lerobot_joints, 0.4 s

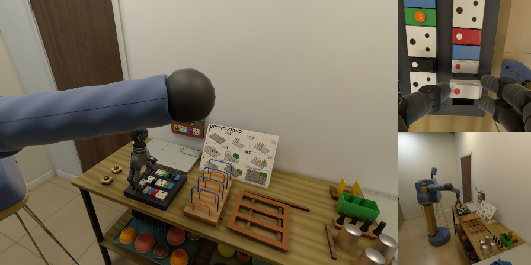R joints 106 48 -123 130 -65 -2 -30, 553 -239 95, -4 5 -100, -95 -30 2, 38, tips 0 -30 176, 15 31 178, -15 30 178. Torso joints 786. Base. Camera 167 -915 738, 69 57 -45, 65 -76 2
{"j1.pos": 106.4, "j2.pos": 48.0, "j3.pos": -123.3, "j4.pos": 130.1, "j5.pos": -64.6, "j6.pos": -2.3, "j7.pos": -29.8, "grip.pos": 25, "thumb_x.pos": 0.0, "thumb_y.pos": -30.0, "thumb_z.pos": 176.4, "index_x.pos": 15.2, "index_y.pos": 30.7, "index_z.pos": 178.0, "middle_x.pos": -15.2, "middle_y.pos": 29.7, "middle_z.pos": 177.8, "t1.pos": 786.1, "forward.pos": 0.0, "left.pos": 0.0, "turn_left.pos": 0.0}

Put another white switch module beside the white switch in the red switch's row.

{"j1.pos": 104.6, "j2.pos": 47.3, "j3.pos": -123.7, "j4.pos": 129.2, "j5.pos": -64.1, "j6.pos": -4.2, "j7.pos": -29.6, "grip.pos": 15, "thumb_x.pos": 0.0, "thumb_y.pos": -9.2, "thumb_z.pos": 169.4, "index_x.pos": 15.2, "index_y.pos": 13.9, "index_z.pos": 173.1, "middle_x.pos": -15.2, "middle_y.pos": 14.0, "middle_z.pos": 173.0, "t1.pos": 786.1, "forward.pos": 0.0, "left.pos": 0.0, "turn_left.pos": 0.0}
